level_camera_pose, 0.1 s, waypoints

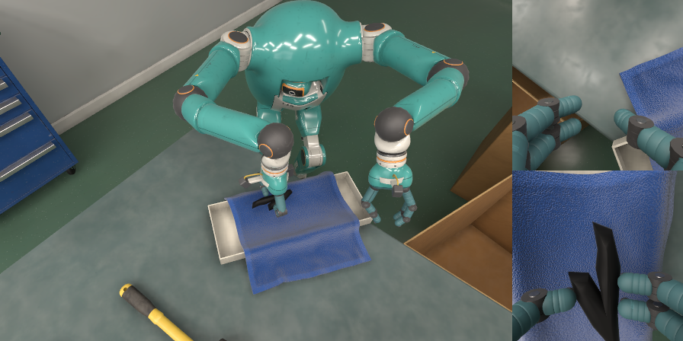R 40 696 422, 1 100 0, -32 0 95, 33, tips 0 -26 130, 12 24 131, -12 24 130. L 310 664 356, 13 89 -45, -97 21 14, 29, tips 0 24 145, 12 -22 146, -12 -22 146. Camera 773, -1 80 60, 100 1 0
R510674356501600500468500595033t500500500i500500500m500500500 L578666339513589455403521514029t500500500i500500500m500500500

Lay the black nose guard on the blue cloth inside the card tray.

R516675355502600500464501593018t500501499i500497499m500498499
